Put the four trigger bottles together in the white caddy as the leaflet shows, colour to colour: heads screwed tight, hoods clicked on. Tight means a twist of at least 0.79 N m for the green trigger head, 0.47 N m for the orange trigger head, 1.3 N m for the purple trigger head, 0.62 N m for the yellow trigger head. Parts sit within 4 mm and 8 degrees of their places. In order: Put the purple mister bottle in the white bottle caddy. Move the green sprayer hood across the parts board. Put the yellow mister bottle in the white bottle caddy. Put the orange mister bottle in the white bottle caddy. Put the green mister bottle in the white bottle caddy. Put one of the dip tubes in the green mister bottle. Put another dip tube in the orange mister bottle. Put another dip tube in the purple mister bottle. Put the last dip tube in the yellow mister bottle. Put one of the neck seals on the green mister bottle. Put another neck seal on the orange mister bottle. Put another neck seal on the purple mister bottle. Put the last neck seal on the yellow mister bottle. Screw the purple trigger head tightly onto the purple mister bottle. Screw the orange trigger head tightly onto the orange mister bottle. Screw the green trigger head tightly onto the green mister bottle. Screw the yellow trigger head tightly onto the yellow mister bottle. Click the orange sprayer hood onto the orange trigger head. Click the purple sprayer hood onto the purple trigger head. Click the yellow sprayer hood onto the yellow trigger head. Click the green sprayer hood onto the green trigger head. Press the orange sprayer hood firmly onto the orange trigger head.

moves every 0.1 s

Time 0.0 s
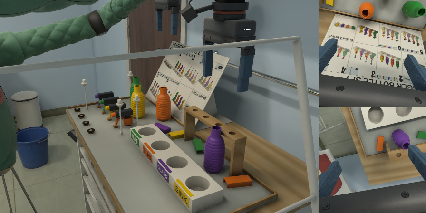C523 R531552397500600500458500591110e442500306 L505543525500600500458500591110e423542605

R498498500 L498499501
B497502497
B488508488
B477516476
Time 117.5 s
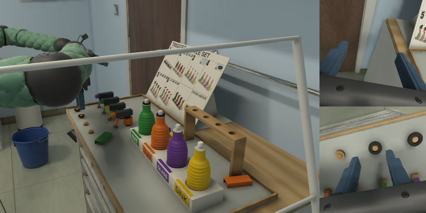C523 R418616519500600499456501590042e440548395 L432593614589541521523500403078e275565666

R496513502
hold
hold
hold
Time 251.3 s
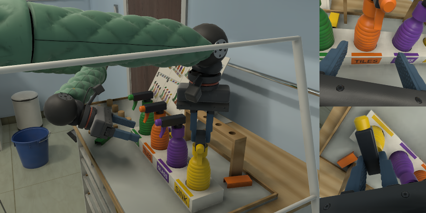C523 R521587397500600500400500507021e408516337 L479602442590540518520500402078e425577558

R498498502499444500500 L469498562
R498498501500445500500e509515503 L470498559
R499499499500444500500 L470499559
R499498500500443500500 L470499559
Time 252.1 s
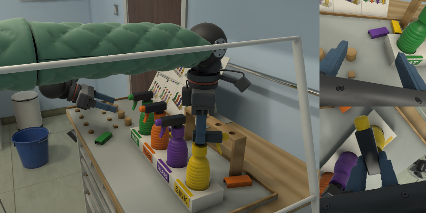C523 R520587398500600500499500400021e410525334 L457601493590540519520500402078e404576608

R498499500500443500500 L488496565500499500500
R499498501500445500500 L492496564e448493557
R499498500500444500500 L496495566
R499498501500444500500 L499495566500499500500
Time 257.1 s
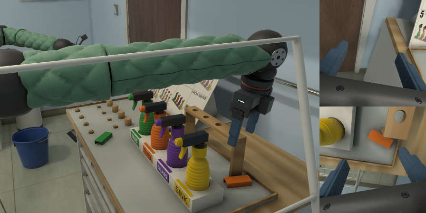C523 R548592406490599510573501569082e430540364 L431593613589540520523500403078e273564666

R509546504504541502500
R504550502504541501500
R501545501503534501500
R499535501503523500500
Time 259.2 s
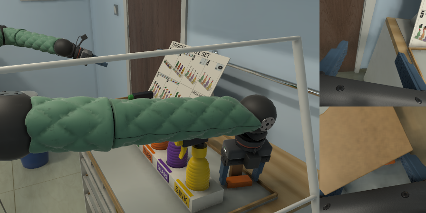C523 R550624410497598520599500516082e431557359 L431593613589540520523499403078e273564666

R499499499500500500460
hold
R499499499500500500490
R499498499500500500490
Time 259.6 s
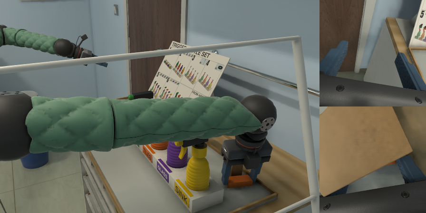C523 R550625410497598520599500516069e431557359 L431593613589540520523499403078e273564666

R499497498500500500490
R499490493
R500481486
R501466488
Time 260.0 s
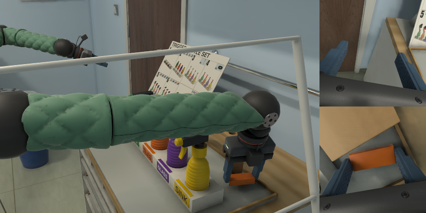C523 R550620406497598520599500516069e430555358 L431593613589540520523499403078e273564666

R500455494
R499444499e503476515
R498442500
R496444504
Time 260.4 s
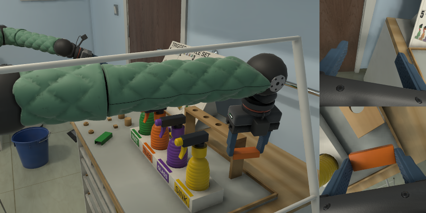C523 R550597406497598520599500516069e429545359 L431593613589540520523499403078e273564666

R493446508
R486454519
R480463530
R475476539
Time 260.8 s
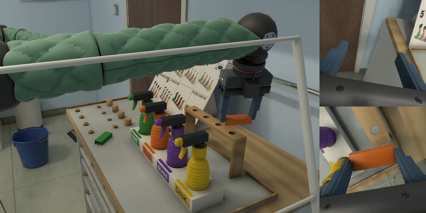C523 R544580416497598520599500516069e428536359 L431593613589540520523500403078e273564666

R472490543
R471500545e501495506
R470504546
R470505546
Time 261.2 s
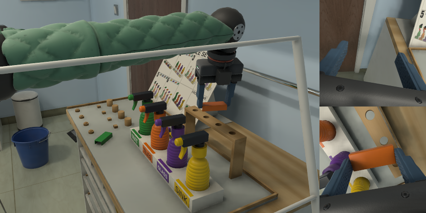C523 R533580436497598520599500516069e426532358 L431593613589540520523499403078e273564666

R470505546
R470505546
R471504546
R470505547e507499519
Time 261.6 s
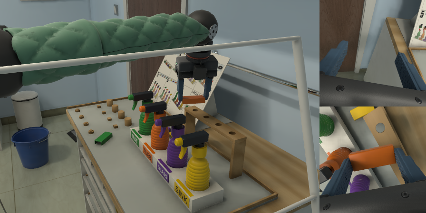C523 R521583456497598520599500516069e427531360 L431593613589540520523500403078e273564666

R470505547e507498521
R471504545e508499522
R470505547e509500525
R471505546
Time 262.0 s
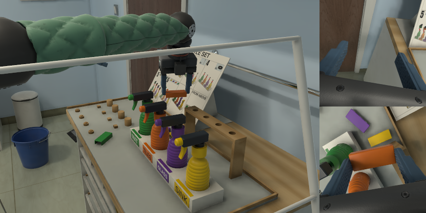C523 R509585477497598520599500516069e429529367 L431593613589540520523499403078e273564666

R471505546
R471505545
R470506545e508499531
R471512545
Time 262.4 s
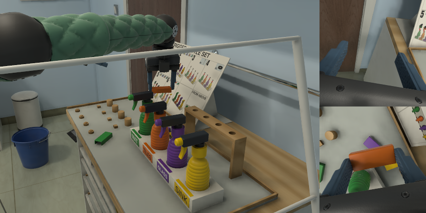C523 R498588496497598520599500516069e432528376 L431594613589540520523500403078e273564666

R473519543
R477531535
R483540526
R489547516
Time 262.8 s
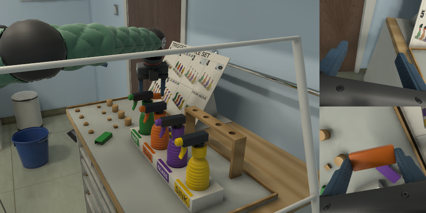C523 R490603511497598520599500516069e435532386 L431593613589540520523499403078e274565666

R493552508e509526516
R497544502
R498535500
R499524499
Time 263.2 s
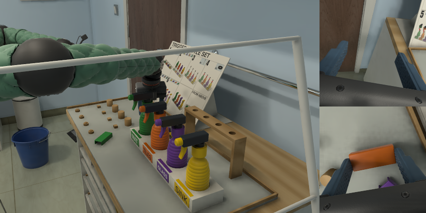C523 R489621512497598520599500516069e437540388 L431593613589540520523500403078e274564666

R499517499
R499508499
hold
hold
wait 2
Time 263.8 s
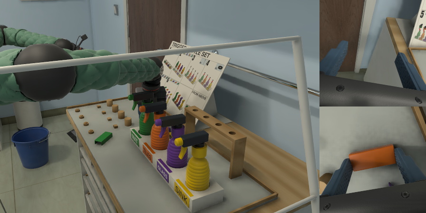C523 R489625512497598520599500516069e438543389 L431593613589540520523499403078e273564666

hold
R500499499
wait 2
R499499499500500499514
R499499499500500499513
hold
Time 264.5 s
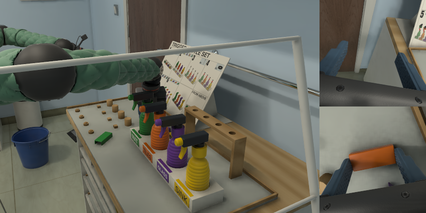C523 R489625512498598520599499516069e438543389 L431593613589540520523499403078e274564666

hold
R499498499
R499491498
R500485496
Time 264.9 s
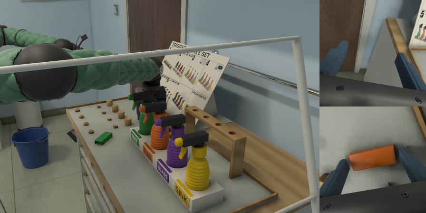C523 R489624512498598520599499516082e438542388 L431594613589540520523499403078e273564666

R500486496
R499493498
hold
hold
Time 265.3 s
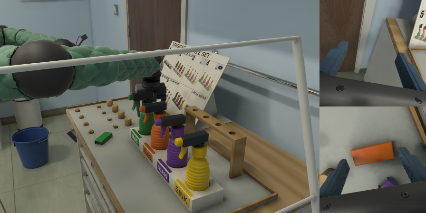C523 R489621511498598520599499516082e437541388 L431593613589540520523499403078e273564666

R500493499499512500464
R501487499497525500500e498482512
R501484499495535500500
R500486499494540501500
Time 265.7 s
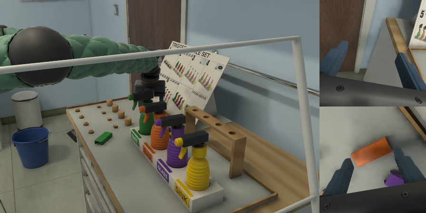C523 R490617512503599516599500485056e436533390 L431593613589540520523500403078e273564666

R501488500495542502500
R502489501495543503500e498483527
R501493501496543503500e498484528
R499495501496543503500e498488527
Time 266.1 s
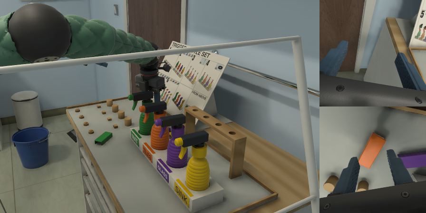C523 R490614512506600506572500430046e435524398 L431594613589540520523499403078e274564666

R499498500497543504500e500495525
R498503499498541505500
R499509499498531504500
R499513499499519502500
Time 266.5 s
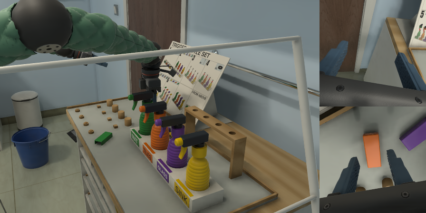C523 R490615512501600500523500403046e434521404 L431593613589540520523499403078e274564666

R498510499500509501500
R499502498
hold
hold
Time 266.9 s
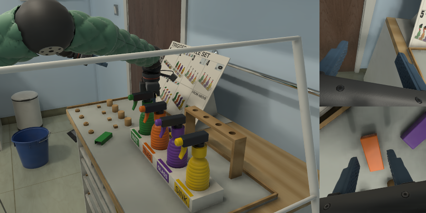C523 R490618513500600500515500401046e434522405 L431593613589540520523500403078e274564666

R497507499
R495516498
R496520498
R498517499e504512510
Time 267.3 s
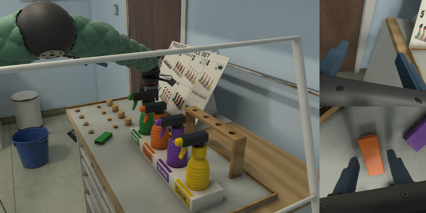C523 R489624512500600500515500401046e435525405 L431593613589540520523499403078e274565666

R498509499
R498501499
hold
hold
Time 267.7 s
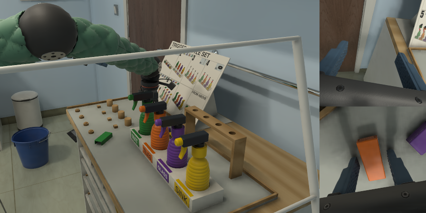C523 R489627512500600500516500401046e436525406 L431593613589540520523499403078e274564666

R500499499500500500460
R500499499500500500460
R499498499500500500460
R499498499500500500472
